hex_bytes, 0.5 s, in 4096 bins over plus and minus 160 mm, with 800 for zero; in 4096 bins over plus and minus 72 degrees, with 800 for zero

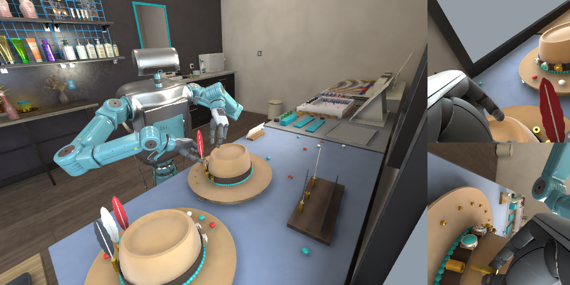R -74 402 684, 73 64 -22, 34 -6 94, 0, tips 15 35 124, 16 56 126, 7 45 63. L -13 333 684, -25 94 -23, -48 9 87, 18, tips 15 -23 124, 15 -70 125, 6 -43 74. Base. Camera 1320, -3 44 90, 100 6 0

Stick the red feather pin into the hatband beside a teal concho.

8167FC7AE800800800FF3800800800800800800800800800800800800800800800CE6800800800800800800800800800800800800
